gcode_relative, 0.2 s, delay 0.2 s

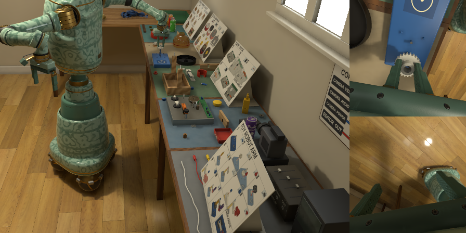R 127 -637 248, 1 1 -100, -94 35 0, 110. L 445 467 114, -1 2 -100, -95 -31 1, 25. Base. Camera 932 -2044 982, -12 86 -50, 98 17 6

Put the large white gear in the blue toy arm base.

T2 G91 G1 X0.1 Y-0.1 Z-2.0 A-0.1 B-0.1 C7.7 S19.0
